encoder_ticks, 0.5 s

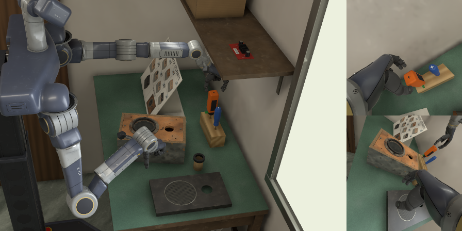R joints 61 27 -76 110 48 -83 -30, 409 -102 183, 0 0 -100, 51 86 0, 60, tips 15 9 124, 24 84 126, 6 85 126, -10 41 66, -21 40 59. L joints 13 80 -63 18 59 -51 4, 778 249 247, 0 0 -100, -100 0 0, 63, tips 15 -8 124, 24 -85 125, 6 -86 125, -10 -40 66, -21 -39 60. Torso joints 700. Base. Camera 156 -1340 1415, 20 76 -62, 97 -22 6
2739,2358,1183,3303,2600,1109,1705,60,15,9,124,24,84,126,6,85,126,-10,41,66,-21,40,59,2199,2954,1326,2252,2724,1469,2089,63,15,-8,124,24,-85,125,6,-86,125,-10,-40,66,-21,-39,60,700,0,0,2048

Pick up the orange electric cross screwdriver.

2740,2358,1183,3303,2600,1109,1705,61,15,9,124,24,85,125,6,85,126,-10,41,66,-21,40,59,2182,2914,1333,2215,2711,1524,2088,47,15,-16,124,24,-76,125,6,-77,125,-10,-40,66,-21,-39,60,700,0,0,2048
